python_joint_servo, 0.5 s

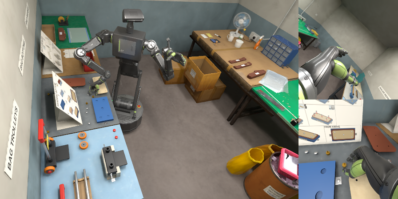R joints 79 30 -126 113 -145 98 17, 438 -210 34, 53 6 -84, 10 -99 -1, 16, tips 15 25 125, 15 68 125, 6 43 75, -10 40 67, -22 39 60. L joints 41 42 15 130 7 -79 102, 472 440 590, 99 -12 8, -10 -97 -22, 96, tips 15 12 123, 21 -106 124, 4 -106 125, -13 -107 122, -28 -104 102. Torso joints 466. Base. Camera 1685 335 1332, -72 -1 -70, -16 98 15
right.servo_j([1.379, 0.517, -2.207, 1.980, -2.533, 1.708, 0.301])
right.gripper.move(0.016)
right.move_thumb(0.015, 0.025, 0.125)
right.move_index(0.015, 0.068, 0.125)
right.move_middle(0.006, 0.043, 0.075)
right.move_ring(-0.010, 0.040, 0.067)
right.move_little(-0.022, 0.039, 0.060)
left.servo_j([0.708, 0.737, 0.262, 2.275, 0.114, -1.385, 1.780])
left.gripper.move(0.096)
left.move_thumb(0.015, 0.012, 0.123)
left.move_index(0.021, -0.106, 0.124)
left.move_middle(0.004, -0.106, 0.125)
left.move_ring(-0.013, -0.107, 0.122)
left.move_little(-0.028, -0.104, 0.102)
torso.move(0.466)
base.move(0.000, 0.000, 0.000)

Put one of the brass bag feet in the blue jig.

right.servo_j([1.349, 0.498, -2.213, 1.904, -2.551, 1.661, 0.288])
right.move_index(0.015, 0.069, 0.125)
right.move_little(-0.021, 0.039, 0.060)
left.servo_j([0.708, 0.737, 0.263, 2.276, 0.114, -1.386, 1.780])
